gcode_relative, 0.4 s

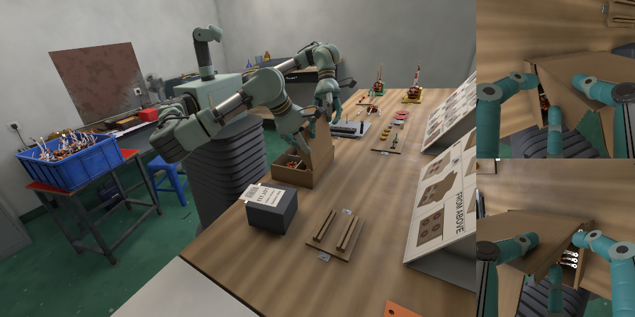R 546 -84 165, 14 50 -85, -33 -79 -52, 47, tips 0 -31 147, 27 16 146, -28 16 147. L 523 121 164, 24 -45 -86, 49 -70 51, 46, tips 0 31 146, 27 -16 146, -26 -16 146. Base. Camera 874 -659 472, -67 59 -46, 71 68 -16

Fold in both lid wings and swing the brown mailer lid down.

T1 G91 G1 X-13.2 Y-2.5 Z-11.3 A0.0 B0.0 C0.0 S44.4
T1 M100 (middle) 0.6 -1.1 -0.6
T2 G91 G1 X-13.3 Y-4.3 Z-10.5 A0.0 B0.0 C0.0 S45.5
